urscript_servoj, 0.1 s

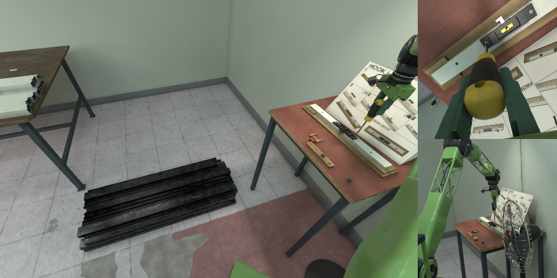R joints 7 35 91 0 54 59, 889 -104 1039, 0 0 -100, 92 40 0, 31. Torso joints 595. Camera 12 230 1519, 63 31 -71, 44 -90 0
servoj([0.1252, 0.6154, 1.5815, 0.0005, 0.9466, 1.0306])
rq_move(178)
set_torso([0.595])

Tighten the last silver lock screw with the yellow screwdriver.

servoj([0.1258, 0.6149, 1.5898, 0.0015, 0.9387, 1.3958])
rq_move(254)
